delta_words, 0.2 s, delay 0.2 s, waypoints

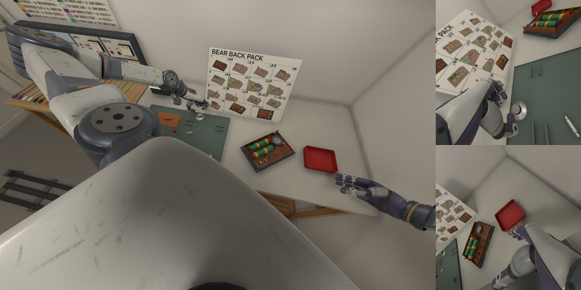R 418 487 128, -83 41 38, 56 61 57, 96, tips 15 -12 123, 21 106 124, 4 106 125, -13 107 122, -28 104 102. L -101 574 531, 0 100 0, -95 0 -30, 20, tips 16 -23 107, 17 -71 108, 6 -43 74, -10 -40 66, -21 -39 60. Base. Head 47 60. Camera 633, 0 87 49, 100 0 0

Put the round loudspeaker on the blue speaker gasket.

R near 1 tipaway 0t500500500i500500500r500500500l500500500 L right 1 down 27 away 1 tipaway 0 open 1t500499501i500500500m500500500r500500499l501500499 B500500501
